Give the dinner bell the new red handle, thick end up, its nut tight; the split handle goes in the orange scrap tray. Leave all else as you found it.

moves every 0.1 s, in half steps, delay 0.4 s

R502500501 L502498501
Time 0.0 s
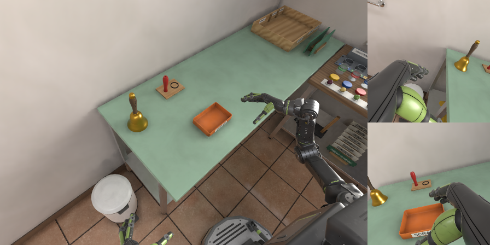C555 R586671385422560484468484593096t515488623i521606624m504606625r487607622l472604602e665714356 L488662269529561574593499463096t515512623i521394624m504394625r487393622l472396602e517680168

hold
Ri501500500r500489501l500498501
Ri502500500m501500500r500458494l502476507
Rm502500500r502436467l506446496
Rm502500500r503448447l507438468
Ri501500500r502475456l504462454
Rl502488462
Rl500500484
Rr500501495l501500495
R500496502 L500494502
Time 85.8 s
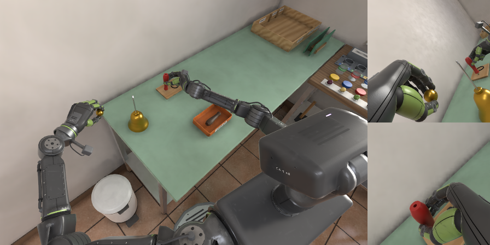C555 R494692451414547523525500597021t514528624i524565626m506563625r490540561l479539555e595671377 L431665368521574564477567429018t514470624i522437625m504437626r487443622l472441609e440655253

Rr500501499l500501499
R502498500
hold
Rr500501499l500501499
hold
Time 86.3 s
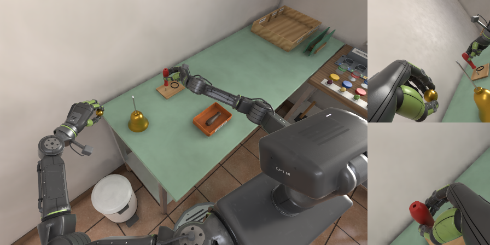C555 R494686451415547523525500597021t515528624i524565626m506563625r490541557l478541552e595668379 L431665368521574564477567429018t514470624i522437625m504437626r487443622l472441609e440655253

hold
R500490492
R493480481500498500500
R483466463500494500500
R473452449500492500500
R464442437500492500500 Lt502492498
R460436429500490500500e482478504
R460432425500488500500e481474505
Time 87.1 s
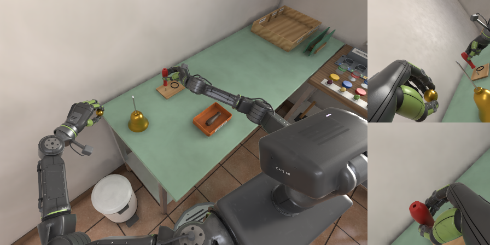C555 R492683448414547522524500597021t515528624i524565626m506563625r490542556l478542551e595668379 L431665369521574564477567429018t514470624i522437625m504437626r487443622l472441609e440655253

R460430425500490500500e474472504
R460432425500490500500e469472501 L504496499
R458432426500488502500e465472498
R460430425499488502500e460472495
R460432425498490500500e457472492
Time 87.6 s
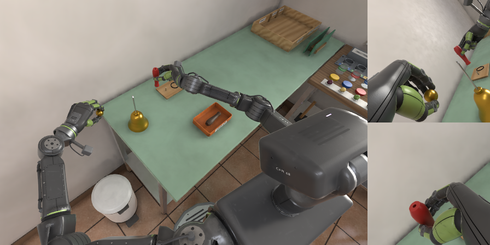C555 R482668430413547514516500599021t515528624i524565626m506563625r490542556l478542551e593663380 L430665368521574564477567429018t516470624i522437625m504437625r487443622l472441609e440655253

R460432425500490500500e457464492
R460434427500488500500
R463452433500490500500
R469474440500492502500 Lt499492498i499504499
R480502460500494502500
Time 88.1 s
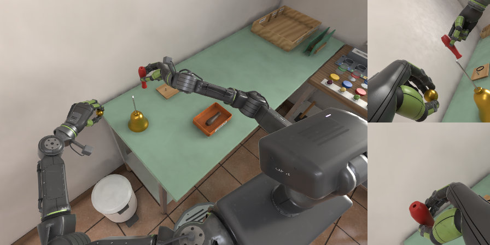C555 R470650410412547505506500600021t515528624i524565626m506563625r490542556l478542551e583656379 L431665368521574564477567429018t516470624i522437625m504437625r487443622l472441609e440655253

R491520481
R501520496
hold
hold
hold
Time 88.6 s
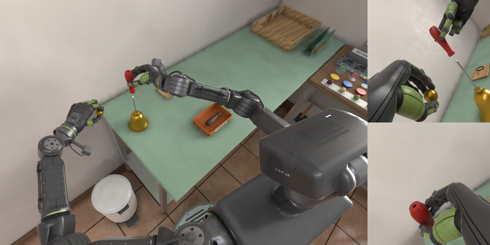C555 R461643395411546499499500600021t515528624i524565626m506563625r490542556l478542551e574651376 L430665368521574564477567429018t515470624i521437625m504437625r487443622l472441609e440655253

hold
hold
R504498499
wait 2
R504500499500500502500
hold
R503504497
R501504498
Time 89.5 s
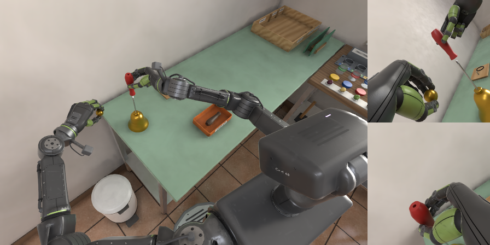C555 R461645395411546499499500600021t515528624i524565626m506563625r490542556l478542551e574653375 L431665368521574564477567429018t515470624i521437625m504437625r487443622l472441609e440655253

R502506500
R504506499
R504506499
R504506499e502498501
R504506499
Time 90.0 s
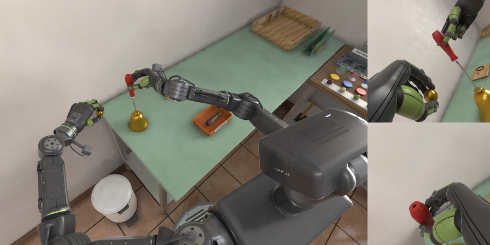C555 R461647394411546499499500600021t515528624i524565626m506563625r490542556l478542551e575654375 L431665368521574564477567429018t515470624i521437625m504437625r487443622l472441609e440655253

R504506499
R504506499
R504506499i499491498r499501500
R504506499
R504506499
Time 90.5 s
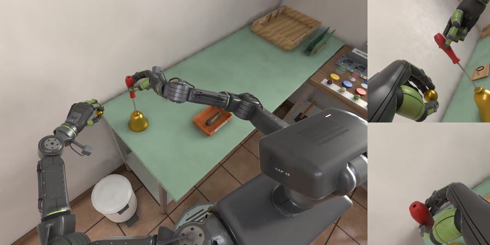C555 R461649394411545499499500600021t515528624i524565626m506563625r490542556l478542551e575655376 L431665368521574564477567429018t515470624i521437625m504437625r487443622l472441609e440655253

R504506499
R504506499
hold
hold
hold
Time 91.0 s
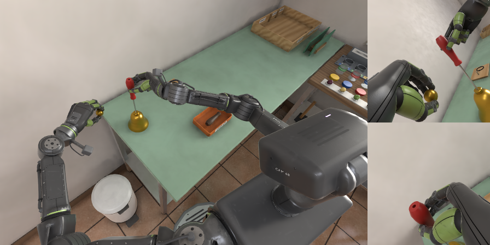C555 R461651394411546499499500600021t515528624i524564626m506563625r490543556l478542551e576656375 L431665368521574564477567429018t515470624i521437625m504437625r487443622l472441609e440655253

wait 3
R504494499
hold
hold
Rt503514497i499491497m500495499
hold
R504508499
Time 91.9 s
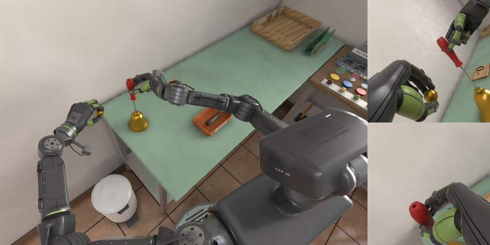C555 R461652394411546499499500600021t515528624i524564626m506563625r490543556l478542551e576657375 L431665368521574564477567429018t515470624i521437625m504437625r487443622l472441609e440655253

R504524499
R504540499 Lt499492498m500504498
R501552498499500502500
R502558500e506530492
R503560497e506528492
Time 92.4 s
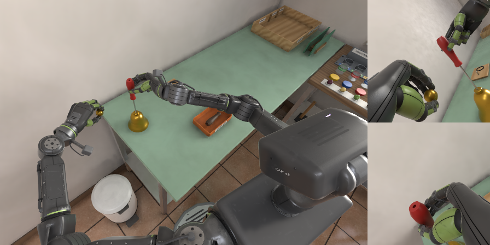C555 R461653394411546499499500600021t515527625i524564626m506563625r490543556l478542551e576657375 L431665368521574564477567429018t515470624i521437625m504437625r487443622l472441609e440655253

R503554497e506526490
R503546497
R504536499
R504526499t502512497i498492497m500496498
R502514500t501506499i499496499m500498499
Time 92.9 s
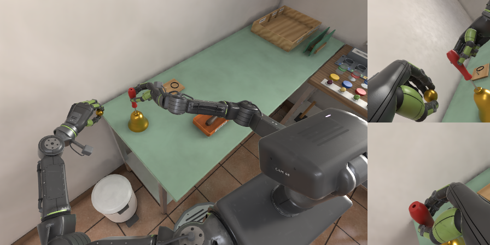C555 R461667394411545499499501600021t515527625i524564626m506563625r490543556l478542551e578665373 L431665368521574564477567429018t514470624i521437625m503437625r487443622l472441609e440655253

Rt500499500i500501500m500501500
R504498499500498500500t500497500i501503500m500503500
Rt500496500i500504500m500505500
Rt500488500i500512500m500514500r500499502l500499501
Rt500478499i500522500m500523500r500498506l501498505
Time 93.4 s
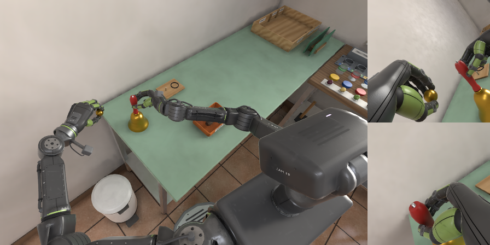C555 R461676394411545499499501600022t515527625i523565625m506563625r490543556l478542551e579670371 L431665368521574564477567429018t514470624i521437625m503437625r487443622l472441609e440655253

Rt500482500m500520500r500499504l500499504
Rr501497504l501498504
Rt500497500r501498504l501499504
Rt500501500i500499500m500499500r500499505l501499505 Lt500491497
R502504500501500498500t500504500i499498500m500497500l500500503 L505492505500496500500t500487496i500506498m501505498
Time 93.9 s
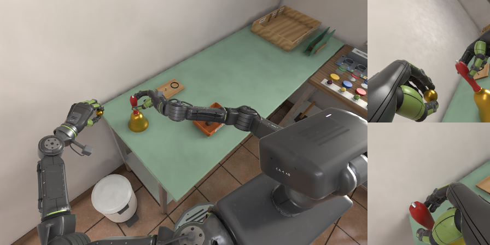C555 R461676394411545498498501600048t515515625i524578626m506578626r490542558l478541552e579670372 L431665368521574564477567429018t514470624i521437625m503437625r487443622l472441609e440655253

R502512500t500500499i500499500m500499500 L508484515498492499500
R501516498501500496500t500504500i500498500m500498500 L510474526493486496500i500507499m501506498
R501518498501502494500t500499500i500499500m500501500 L513464538488478495500
R502518500m500500499 L515456546488472493500t501485495i499507498
R502520500499500496500i500501500m500501500 L517452547488468493500t501483495i499508497m500507497
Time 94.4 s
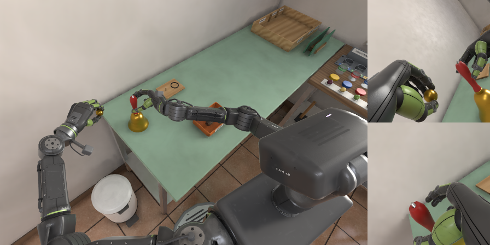C555 R461677394411546498498500600067t515506625i524588626m506588625r490540566l479539559e579670371 L431664369521574564478567429018t514469624i521437625m503437625r487443622l472441609e440655253

R502518500501500494500 L521454546486466493500t502482494i499510497m500508497
R501516498501500494500e492496500 L522458540486466491500
R502518500501500496500e494496499 L522466534486466491500
R502518500501500496500m500499500 L523472529486466491500
R500520498499500496500 L525476527486464491500
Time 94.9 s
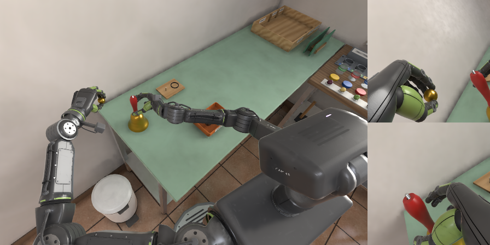C555 R461683395413549499499500600066t515506625i524587625m506587625r490540566l478539559e578672370 L433656379512579560498560420017t514469624i522437626m504437625r487443622l472441609e438644259

R500524498499500494500 L524484523486464491500t501483495
R502526500501500494500 L525484519488466493500t501484495i499510497
R501528498501500494500 L526486514488466493500t501482494
R500532498501500496500 L528490512486466491500
R500532498501502496500 L527492510486466491500
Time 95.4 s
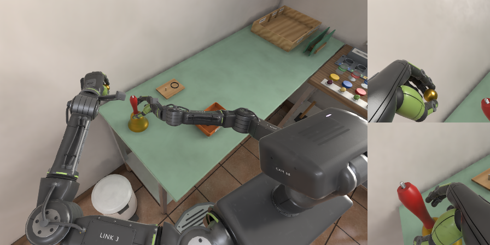C555 R460689394416554499499500600066t515506625i524588625m506587625r490540566l478539559e577672370 L437649388502587550529548417016t514468623i522437626m503437625r487443622l472441609e439631269

R502530500501502494500 L525496509484466492500
R502524500 L526498506484466492500t502485495i499509497
R502516500500500498500e493498498 L528500506486466491500t502483494i499510496
L528500504486466491500
L527502502486466491500
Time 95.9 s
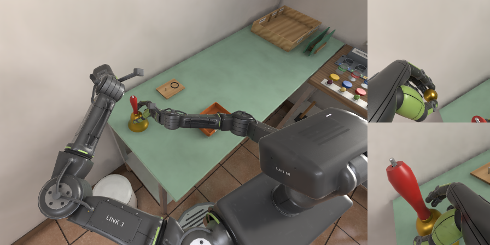C555 R460698394419558499499500600066t515506625i524588625m506587625r490540566l478539559e575674367 L443647392495592538557534426016t514468624i522437626m503437625r487443622l472441609e444626282

L527502502484466492500t501486496i499508498m501507497
L527504502484466492500t501489497i499507498
L528504504486468491500t501487496i499508498
L528508504486468493500t500488497
L527510502486466493500e553488551
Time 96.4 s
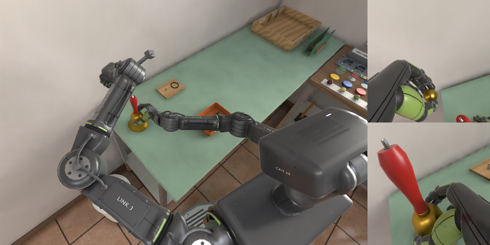C555 R460702394420560499499500600066t515506625i524588625m506587625r490540566l478539559e575674366 L449647393493597523581519444016t515468624i522437625m503437625r487443622l472441609e451621295

L525516500486468493500
L523522501488472493500i500507498
L516526500490480494500t501487496m501506498
L510528500495490497500
L504520499498496499500
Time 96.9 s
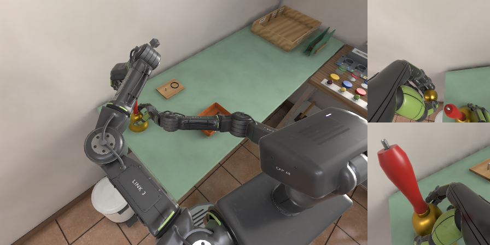C555 R460702394420560499499500600066t515506625i524588625m506587625r490540566l478539559e575674366 L456650393496600508595506471017t515469624i521437626m504437625r487443622l472441609e463618309

hold
L503498497
Rt500501500i500498500m500498500
Rt500504500i500495500m500495500
Rm500495500
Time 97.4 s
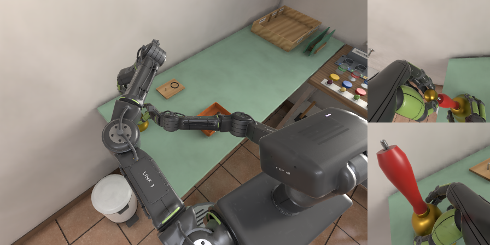C555 R460702395420560499499500600066t515506625i524588625m506587625r490540566l478539559e575674366 L459657394500600500599500486017t515469624i522437626m504437625r487443622l472441609e470620315

Rt500504500i500495500m500495500
R501498498t500499500i500495500m500501500
Ri500495500m500501500
Ri500495500
Rt500505500i500498500m500497500
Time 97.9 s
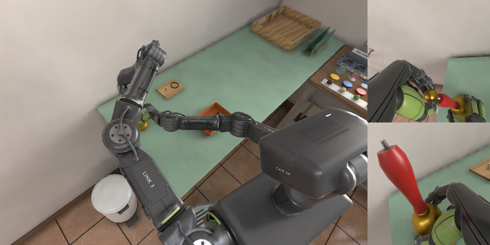C555 R460702395420560499499500600061t515508625i524583625m506584626r490540566l478539559e575674366 L459657394500600500599500486017t515469624i522437626m504437625r487443622l472441609e470620315

Rt501513499i499495499m500493499r500501498l501501498
Rt501520498i499491499m500489498r500500497
Rt501520498i499490499l501501497
Rt501520498i499487499m500487498r500500497
Rr500500497l500500498
Ri499488498l500500498
Rt500521497r500500497l500500498
L501498498
Rr500501497l500501498 L501500498i499506498
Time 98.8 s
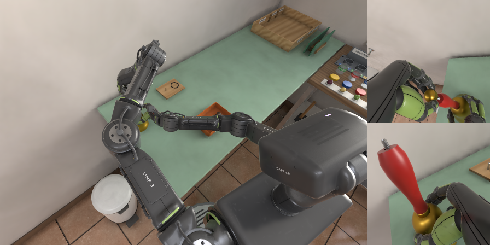C555 R460702395420560500499500600056t516510624i524579626m507583625r490540562l479540556e575675366 L459657394500600500599500486017t515469624i522437626m504437625r487443622l472441609e470620315

L501504498500498502500t502488496
L501506496
Rm499489498r500501498l500501498 L501506496t501489497
L501506496
L501506498
Rr500501499 L502506500
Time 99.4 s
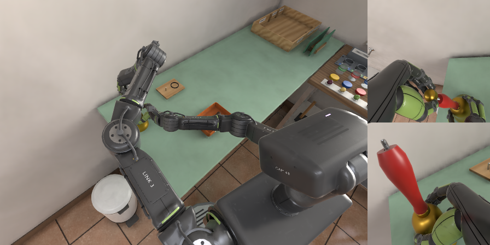C555 R460702395420560499499500600056t515510624i524578625m507583625r490541558l478541553e575675366 L459658394499600500599501486017t515469624i522437626m504437625r487443622l472441609e470621315

L501506498
L503506497t500489497i499506499
L501506498
L501506498
L501506498
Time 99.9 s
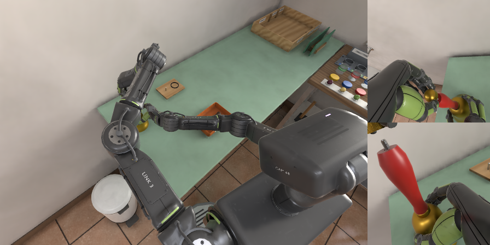C555 R459702395420560499499500600056t515510624i524578625m506583625r490542556l478542551e575674366 L459660393499600500599501487017t516469624i522437625m504438625r487443622l472441609e469622315

L503506497
L503506497
L501504498
hold
L501500498t499488497
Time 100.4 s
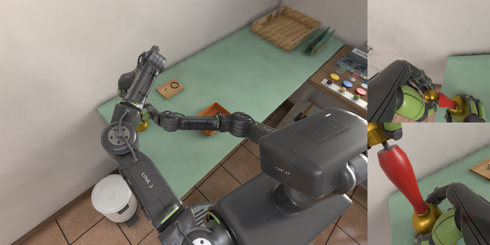C555 R459702395420560499499500600056t515510624i524578625m506583625r490542556l478542551e575675366 L459662393499600500599501486017t516469624i521437626m504438625r487443622l472441609e469623315

Lt499486496i500507498
Lt500484495i499508497m500506497
L501500498500516500500t500483495
L501500498500540500500
L501498496500570500500i500508498e448500455
L501498496500596500500
L501498496500610500500
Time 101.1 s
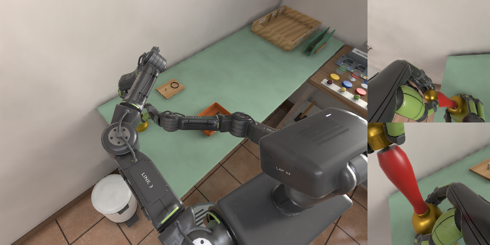C555 R460702394420560499499500600056t515510624i524578625m506583625r490542556l478542551e574675366 L459663393499600500599501485017t515469624i521437626m504438625r487443622l472441609e469624315

L501498496500612500500
L501498498500608502500e465524455
L500498498500600502500
L500498498500594500500
L500498498502592500500t498485495i499509497
